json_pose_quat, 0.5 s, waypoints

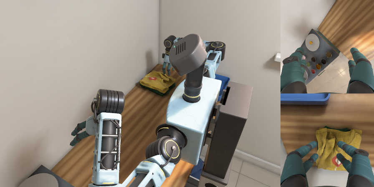R 350 -573 136, 0 0 -100, 6 100 0, 50, tips 18 -33 131, 19 33 131, -19 33 131, -19 -32 131. L 298 311 401, 42 3 -91, -75 -56 -37, 112, tips 19 66 131, 19 -66 131, -19 -66 131, -19 67 131. Base. Camera -82 653 987, 37 -68 -63, -89 -45 -4
{"right": {"position": [0.350, -0.573, 0.136], "rotation": [0.001, 0.032, 0.999, -0.002], "gripper": 0.050, "thumb": [0.018, -0.033, 0.131], "index": [0.019, 0.033, 0.131], "middle": [-0.019, 0.033, 0.131], "ring": [-0.019, -0.032, 0.131]}, "left": {"position": [0.298, 0.311, 0.401], "rotation": [0.115, -0.863, 0.456, -0.184], "gripper": 0.112, "thumb": [0.019, 0.066, 0.131], "index": [0.019, -0.066, 0.131], "middle": [-0.019, -0.066, 0.131], "ring": [-0.019, 0.067, 0.131]}, "base": [0.000, 0.000, 0.000]}

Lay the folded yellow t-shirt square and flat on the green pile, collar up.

{"right": {"position": [0.350, -0.567, 0.156], "rotation": [0.000, 0.031, 1.000, 0.000], "gripper": 0.051, "index": [0.019, 0.034, 0.131], "ring": [-0.019, -0.033, 0.131]}, "left": {"rotation": [0.114, -0.863, 0.456, -0.185]}}
